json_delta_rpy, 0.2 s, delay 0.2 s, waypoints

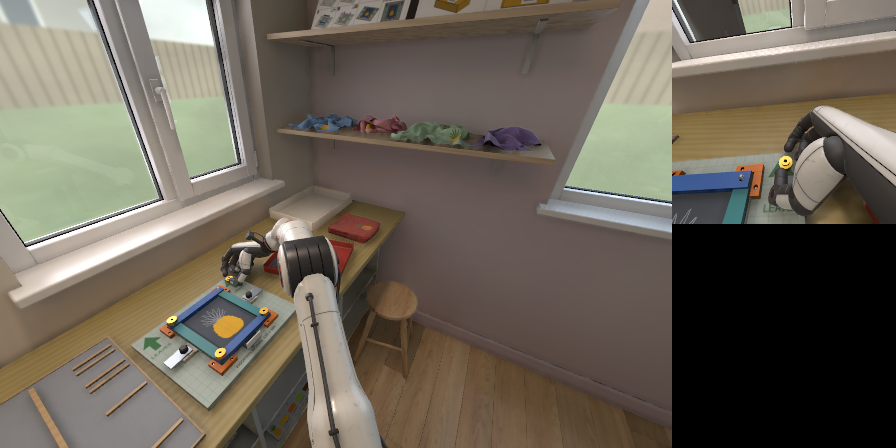R 797 -104 820, -2 66 -76, 100 2 -1, 18, tips 24 39 155, 24 95 156, 9 62 106, -14 57 94, -30 56 85. Base. Camera 9 94 1452, 64 -59 -49, -68 -73 0

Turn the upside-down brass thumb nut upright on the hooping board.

{"arm": {"position": {"x": 0.5, "y": 0.5, "z": -2.6}, "rotation": {"roll": -0.5, "pitch": -0.1, "yaw": -0.2}, "thumb": {"thumb_x": -0.3, "thumb_y": -1.0, "thumb_z": -0.1}, "index": {"index_x": 0.0, "index_y": 0.0, "index_z": -0.1}, "middle": {"middle_x": 0.1, "middle_y": -0.1, "middle_z": 0.2}, "ring": {"ring_x": 0.0, "ring_y": 0.0, "ring_z": 0.1}, "little": {"little_x": 0.3, "little_y": 0.1, "little_z": 0.1}}, "base": {"forward": 0.4, "left": -0.5, "turn_left": 0.0}}
